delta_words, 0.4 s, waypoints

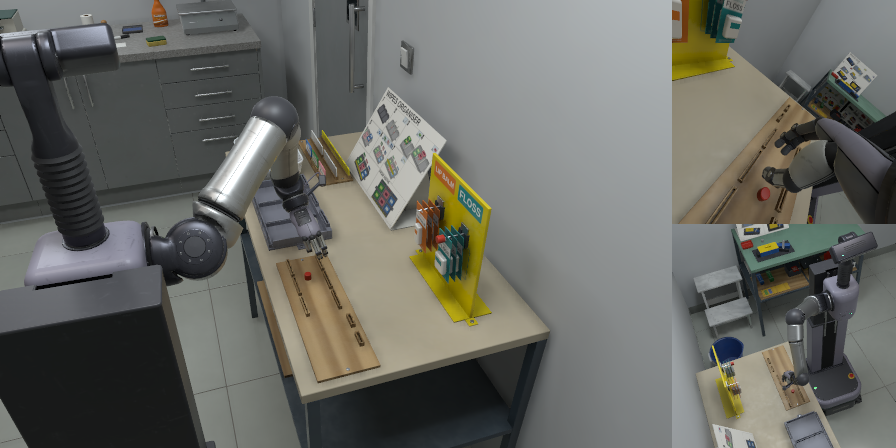R -51 810 1059, 23 97 7, 29 0 -96, 28, tips 13 19 104, 20 60 105, 5 60 105, -9 34 55. Base. Camera 1744, -1 57 82, 100 1 0

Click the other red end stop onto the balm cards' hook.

R left 31 down 59 away 2 tipnear 4 tipleft 13 open 1t500500500i500500500m499500499r500500500 B500500500
